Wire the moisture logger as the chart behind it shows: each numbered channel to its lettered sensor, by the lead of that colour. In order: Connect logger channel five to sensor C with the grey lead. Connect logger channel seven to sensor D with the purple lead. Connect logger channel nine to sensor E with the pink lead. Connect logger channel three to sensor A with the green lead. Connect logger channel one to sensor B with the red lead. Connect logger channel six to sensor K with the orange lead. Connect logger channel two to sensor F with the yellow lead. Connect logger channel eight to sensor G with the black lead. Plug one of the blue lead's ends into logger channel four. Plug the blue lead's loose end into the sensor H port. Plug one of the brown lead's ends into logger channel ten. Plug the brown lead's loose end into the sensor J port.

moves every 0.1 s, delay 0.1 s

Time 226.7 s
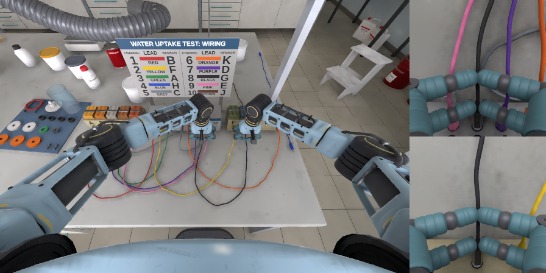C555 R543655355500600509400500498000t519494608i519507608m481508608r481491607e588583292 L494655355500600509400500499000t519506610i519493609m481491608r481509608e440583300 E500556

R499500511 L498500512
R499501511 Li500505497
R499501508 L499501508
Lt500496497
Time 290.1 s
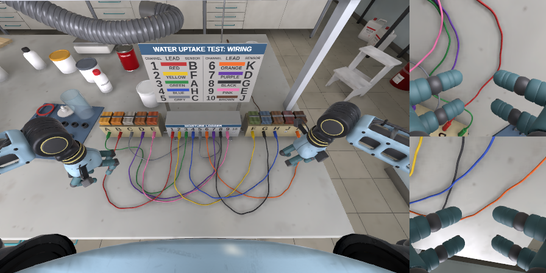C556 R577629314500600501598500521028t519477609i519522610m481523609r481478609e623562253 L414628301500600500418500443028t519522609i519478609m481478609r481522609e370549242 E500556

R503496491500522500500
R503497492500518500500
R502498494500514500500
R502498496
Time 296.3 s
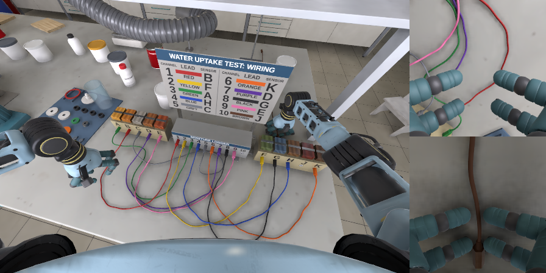C556 R584663365500600500600500493010t519486607i519512607m481513607r481487607e583584292 L414628301500600500418500443028t519522609i519478609m481478609r481522609e371549242 E500556

Rt500503502i500497502m500497502r500503502
hold
Rt500504501
Rt500504501i500496501m500496501r500504501
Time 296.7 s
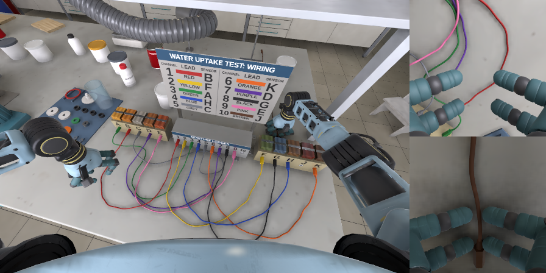C555 R584663366500600500600500493006t519488608i519511608m481512608r481488608e583584293 L414628301500600500418500443028t519522609i519478609m481478609r481522609e371549242 E500556

Rt500504501i500496501m500496501r500504501
Rt500504501i500496501m500501501r500499501
Rt500505500i500495500
Rt500503500i500497500
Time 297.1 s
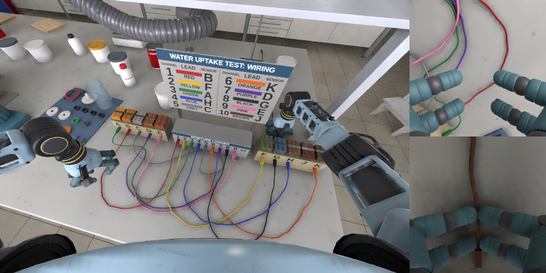C555 R584663366500600501600500493000t519494609i519508609m481511609r481490609e583584293 L414628301500600500418500443028t519522609i519478609m481478609r481522609e371549242 E500556

Rt500502498i500497497m500496498r500504498
Rt500503497i500494495m500493496r500507496
Rt500505496i500492494m500490495r500509495
R501502498m500492495r500508495
R501500498
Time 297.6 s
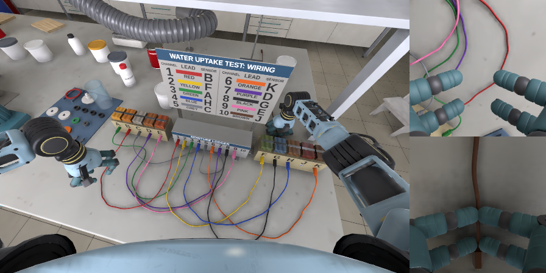C556 R584663366500600500600500493000t519494608i519507608m481508608r481492608e583584293 L414628301500600500418500443028t519522609i519478609m481478609r481522609e371549242 E500556

R501498498t500504497
R501495498
R501487498 L501499499
R501478499t500503498i500495497m500495497r500505497e512493498
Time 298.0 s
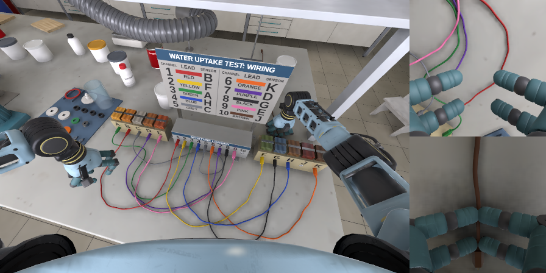C556 R584663365500600500600500493000t519494608i519507608m481508608r481492608e584584292 L414628301500600500418500443028t519522609i519478609m481478609r481522609e371549241 E500556

R501469500t500501499i500497498m500497498r500503498e515489499
R500463501
R500464502t500502499i500496498m500496498r500504498
R501470502t500503498i500495497m500495497r500505497
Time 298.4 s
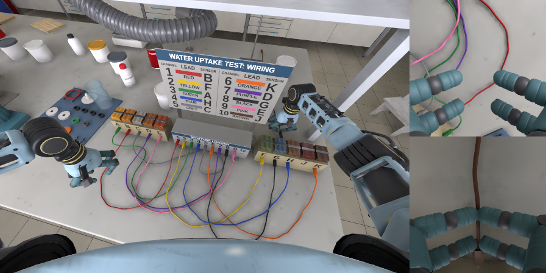C556 R584653366500600501600500493000t519493608i519507608m481509608r481491609e589582291 L414628301500600500418500443028t519522609i519478609m481478609r481522609e371549242 E500556

R501481501i500494496m500494496r500506496
Rt500504498
hold
R500498499r500506496
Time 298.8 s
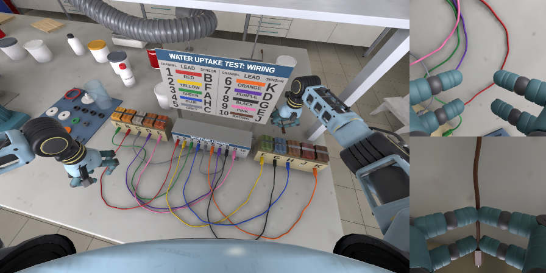C556 R584647367500600500600500493000t519493609i519507609m481509609r481491609e591580291 L414628301500600500418500443028t519522609i519478609m481478609r481522609e371549242 E500556

hold
Rt500504497i500494496m500494496
hold
hold
R500499498
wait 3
R501493498
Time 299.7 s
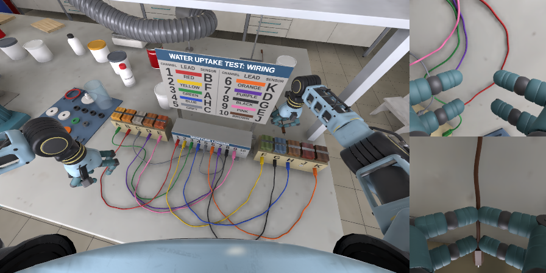C556 R584647367500600500600500493000t519494609i519507609m481509609r481492609e591580291 L414628301500600500418500443028t519522609i519478609m481478609r481522609e371549242 E500556

R501486498
R502475498500501500500
R502467497
R503462494
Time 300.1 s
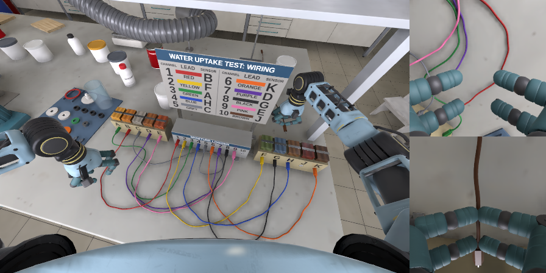C556 R585642366500600500600500492000t519494609i519507609m481509609r481492609e592579290 L414628301500600500418500443028t519522609i519478609m481478609r481522609e371549241 E500556

R503460489500499500500i500493495m500493495r500507495
R502463480500496500500t500505497i500492495m500492495r500508495
R500467470499493500500
R498473461499489500500t500504498i500494496m500494496r500507496
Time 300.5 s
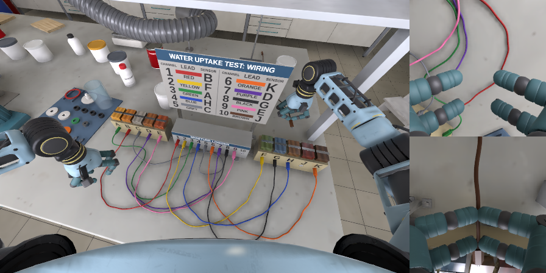C556 R585629362501600501600499495000t519494609i519507609m481508609r481492609e600576286 L414628301500600500418500443028t519522609i519478609m481478609r481522609e371549241 E500556

R495478457499486501500t500502499i500496498m500496498r500504498
R493482459499484501500i500496497
R491485463499482501500
R490488467498481500500t500503498e517492482
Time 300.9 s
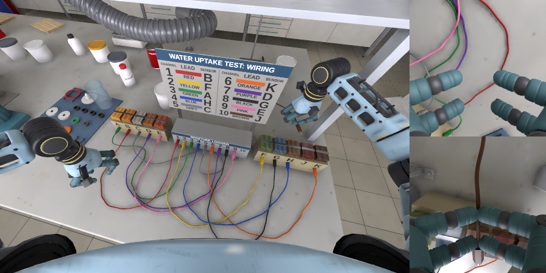C556 R584623351500600501600500509000t519493609i519507609m481509609r481492609e607575279 L414628301500600500418500443028t519522609i519478609m481478609r481522609e370549242 E500556

R489490469498481500500
R490491472498481500500
R490492473498480500500
R491493475498480500500
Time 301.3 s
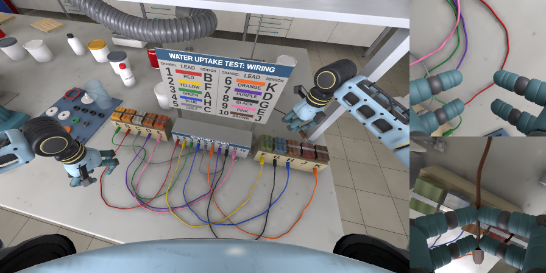C556 R580619341501600500596499530000t519493609i519507609m481509609r481492609e613572273 L414628301500600500418500443028t519522609i519478609m481478609r481522609e370549242 E500556

R491494477498479500500
R493495480498480500500
R493496482498480500500
R494497484498480500500
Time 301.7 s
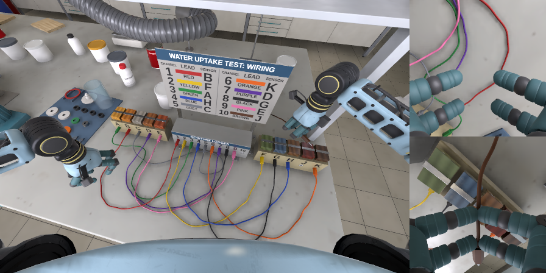C556 R578617335501600499587499550000t519493609i519507609m481509609r481492609e615571269 L414628301500600500418500443028t519522609i519478609m481478609r481522609e370549242 E500556

R494497485498479499500
R495498487498480499500
R496498490498481499500
R497498492498483499500
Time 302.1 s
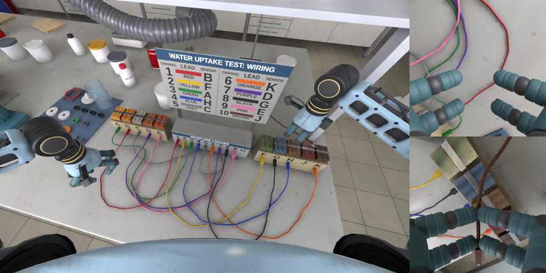C556 R576617330503600498571500570000t519493609i519507609m481509609r481492609e616569268 L414628301500600500418500443028t519522609i519478609m481478609r481522609e370549242 E500556

R498499494499485499500
R498499496499488500500
R499500497499492500500
R499499498499495500500
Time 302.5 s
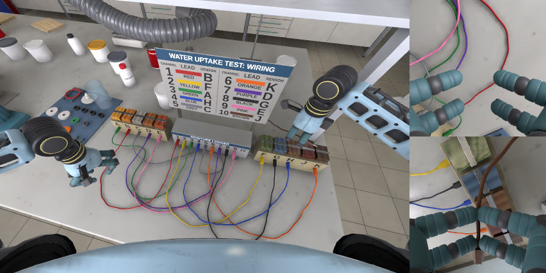C556 R575617329504600497561500579000t519494609i519507609m481509609r481492609e617569268 L414628301500600500418500443028t519522609i519478609m481478609r481522609e370549242 E500556

hold
hold
hold
hold
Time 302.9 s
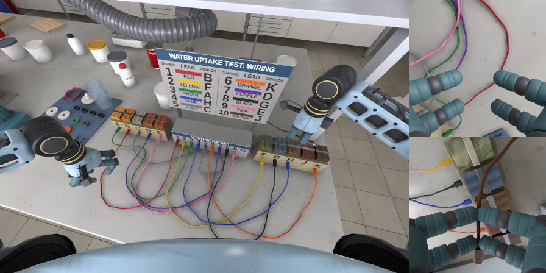C556 R575616328504600496559501581000t519494609i519507609m481509609r481492609e616569268 L414628301500600500418500443028t519522609i519478609m481478609r481522609e370549242 E500556

R501500499501500500500 B498503496
B492512484
B483524468
B475536453
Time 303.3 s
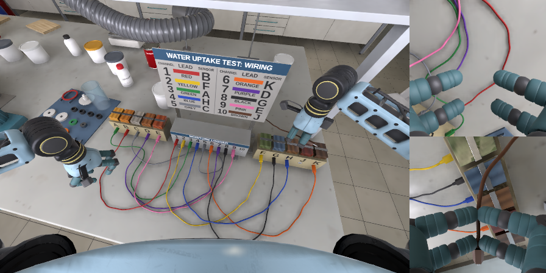C556 R575617328504600497558501581000t519494609i519507609m481509609r481492609e615569268 L413628300500600500418500443028t519522609i519478609m481478609r481522609e370549239 E500556

R494496494 B470543444
B470544443
B473539450
B480529463
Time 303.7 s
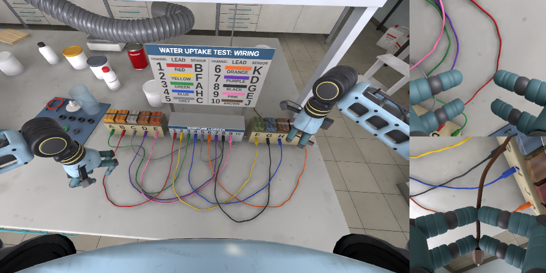C555 R575616329504600498558499581000t519494609i519507609m481509609r481492609e619569273 L414628301500600500418501443028t519522609i519478609m481478609r481522609e373549242 E500556

B490515480
hold
hold
hold
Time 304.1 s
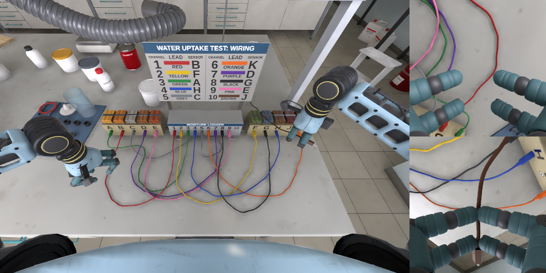C555 R576616329504600497559500581000t519494609i519507609m481509609r481492609e618569268 L414628301500600500418500443028t519522609i519478609m481478609r481522609e371550243 E500556

hold
hold
hold
hold
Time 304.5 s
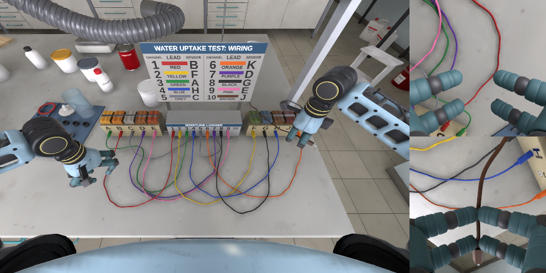C555 R575616328504600497558500581000t519494609i519507609m481509609r481492609e617569268 L414628301500600500418500443028t519522609i519478609m481478609r481522609e371549242 E500556

hold
hold
hold
hold
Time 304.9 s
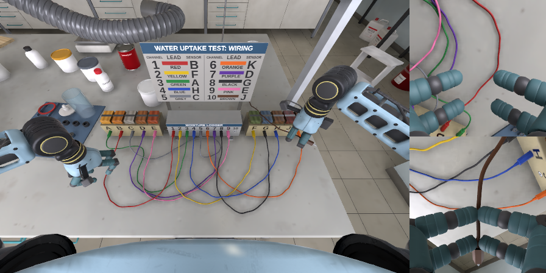C556 R575617328504600497559500581000t519494609i519507609m481509609r481492609e616569267 L413628301500600500418500443028t519522609i519478609m481478609r481522609e370549242 E500556

hold
hold
hold
R500499499
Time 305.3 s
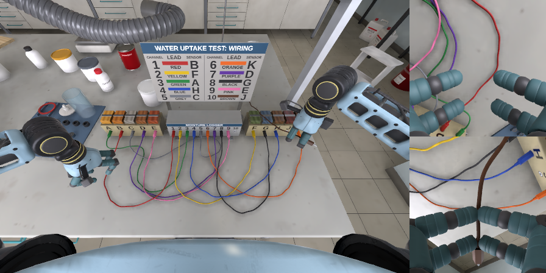C556 R575617328504600497559500581000t519494609i519507609m481509609r481492609e617569268 L414628301500600500418500443028t519522609i519478609m481478609r481522609e371549242 E500556

R500494499499497499500
R500488499499494498500
R500479499498490497500
R500471499497486495500
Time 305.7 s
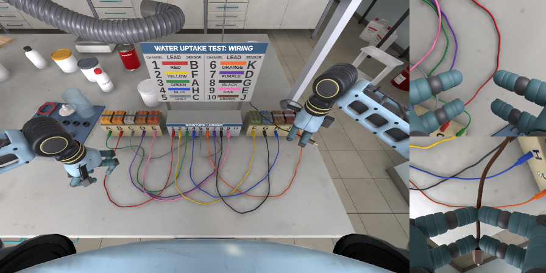C556 R575614328506600496554500584000t519494609i519507609m481509609r481492609e616569269 L414628301500600500418500443028t519522609i519478609m481478609r481522609e370549242 E500556

R499464499497482494500e495488516
R499459500496479492500e495480519
R500456500496478491500e495476519
R500454500496477490500e496468518
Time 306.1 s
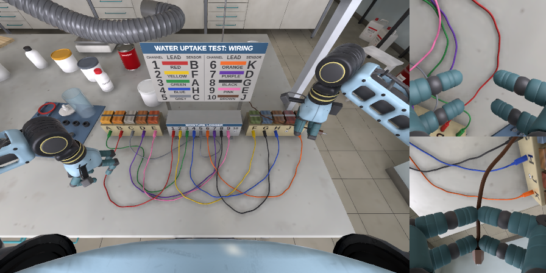C556 R575603329513599495538500593000t519494609i519507609m481509609r481492609e615566272 L414628301500600500418500443028t519522609i519478609m481478609r481522609e370549242 E500556

R500453500497476490500e497460515
R501453500498476490500e498453512
R502453500498477490500e497450507 Le500501501
R502453501499477489500e496450504
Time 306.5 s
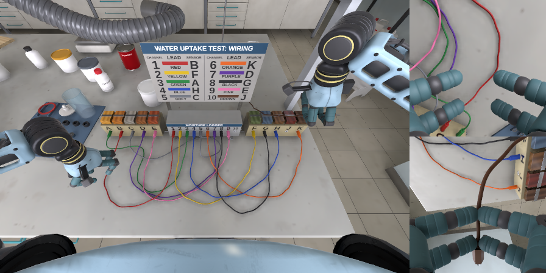C556 R575589329525597497512500599000t519494609i519507609m481509609r481492609e614555277 L414628301500600500418500443028t519522609i519478609m481478609r481522609e371549242 E500556

R502453501500477489500e495453501
R502453502501477489500e494457499
R502453502501477489500e494460496
R502454503502477489500e494464495
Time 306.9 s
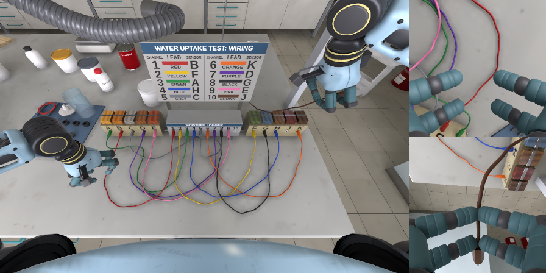C556 R576574330536593505486500599000t519494609i519507609m481509609r481492609e613539278 L414628301500600500418500443028t519522609i519478609m481478609r481522609e371549242 E500556

R502455504503477489500e494467493
R502455505504477489500e495472492
R502455505505477488500e496476491
R502455505505477488500e498481491
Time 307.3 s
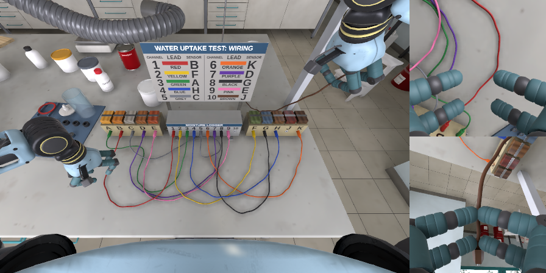C556 R577559332544588519461500592000t519494609i519507609m481509609r481492609e611528276 L414628301500600500418500443028t519522609i519478609m481478609r481522609e371549242 E500556

R502455506506477489500e499485491
R502456506507477489500e501488490
R502455507508477490500
R502455506508477490500
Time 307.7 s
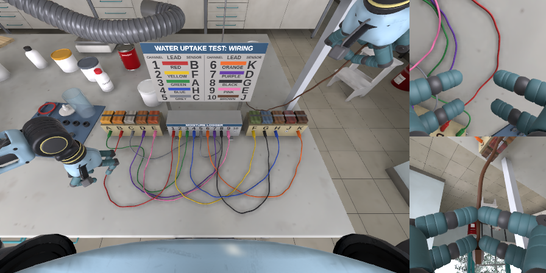C556 R577545335547580536439500579000t519494609i519507609m481509609r481492609e611523273 L414628301500600500418500443028t519522609i519478609m481478609r481522609e371549242 E500556

R502454506509477491500
R502454507510477492500
R502455507510477492500
R502455507511477493500
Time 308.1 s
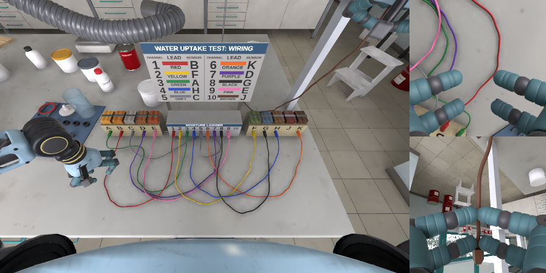C556 R577530338542572555421500561000t519494609i519507609m481509609r481492609e612521269 L414628301500600500418500443028t519522609i519478609m481478609r481522609e371549242 E500556

R502455507511477493500
R501454507512477494500e507501485
R501454507512477495500
R501452507513477496500
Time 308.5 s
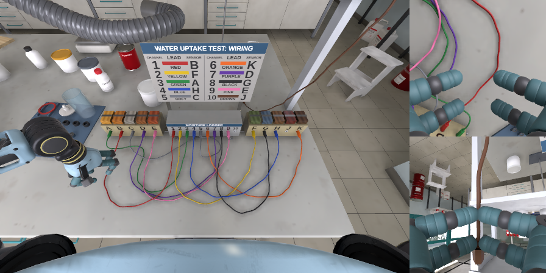C556 R577516342531562572408500539000t519494609i519507609m481509609r481492609e614521265 L414628301500600500418500443028t519522609i519478609m481478609r481522609e370549242 E500556

R501450507513477497500
R501448508514478497500
R501445508515478498500
R501443509516478498500
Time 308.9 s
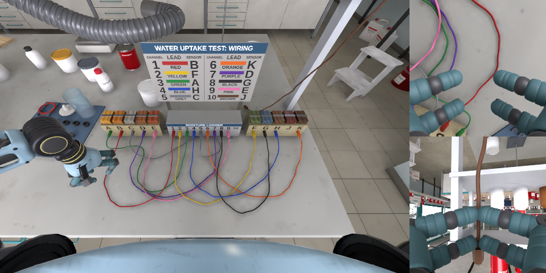C556 R577499345512550586401500514000t519494609i519507609m481509609r481492609e616522262 L414628301500600500418500443028t519522609i519478609m481478609r481522609e370549242 E500556

R500440509516479500500e498495499
R500438509516480500500e495491502
R500438507515482501500e492488504
R500440506514483502500
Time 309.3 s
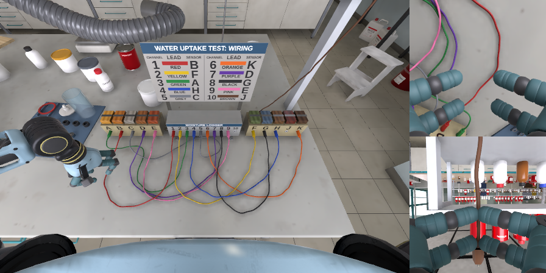C556 R576478349489534593401500489000t519494609i519507609m481509609r481492609e614519262 L414628301500600500418500443028t519522609i519478609m481478609r481522609e370549242 E500556

R499442504513484503500
R499445502512486503500
R500448500511488503500
R500451498510490503500
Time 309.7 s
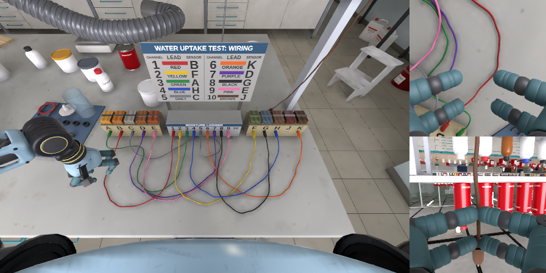C556 R576462350475523594403500474000t519494609i519507609m481509609r481492609e611515265 L414628301500600500418500443028t519522609i519478609m481478609r481522609e370549242 E500556

R501453497508490503500
R501458494507489503500
R503471487505488502500
R506484479503487501500
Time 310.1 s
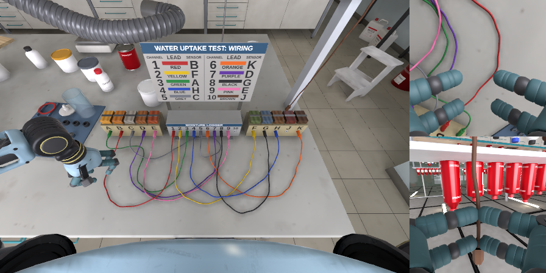C556 R576447349463514592407500463000t519494609i519507609m481509609r481492609e605509268 L414628301500600500418500443028t519522609i519478609m481478609r481522609e370549242 E500556

R510494470501487500500e506501491
R513499462500488500500
R514501456500488500500
R515502452499488500500
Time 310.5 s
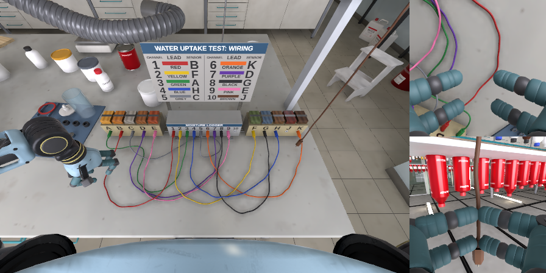C556 R579445340451513586413500450000t519494609i519507609m481509609r481492609e605509266 L414628301500600500418500443028t519522609i519478609m481478609r481522609e370549242 E500556

R516504452499488499500
R517507452498488498500
R518511454498489498500
R520515455497490498500
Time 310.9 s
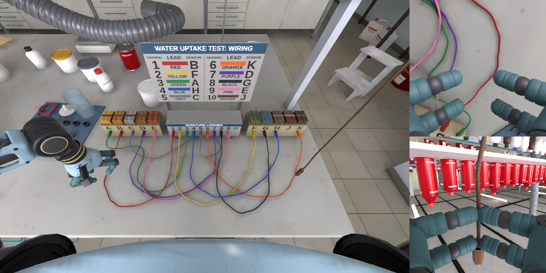C556 R584446325440514579420500440000t519494609i519507609m481509609r481492609e609511262 L414628301500600500418500443028t519522609i519478609m481478609r481522609e370549242 E500556

R521519457497490498500
R521522458496490497500
R520525459496491497500e513515485
R518527460496492496500e513516484
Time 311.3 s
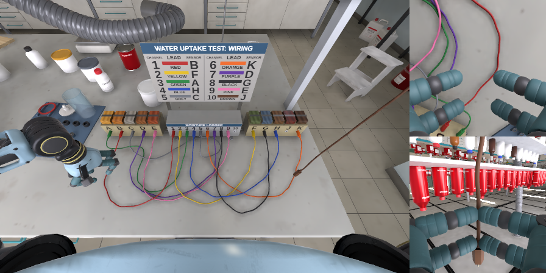C556 R590452312433517572427500432000t519494609i519507609m481509609r481492609e614516259 L413628301500600500418500443028t519522609i519478609m481478609r481522609e370549242 E500556

R517528461496492496500
R515529462496492496500
R513531464496493496500
R511532466496494495500
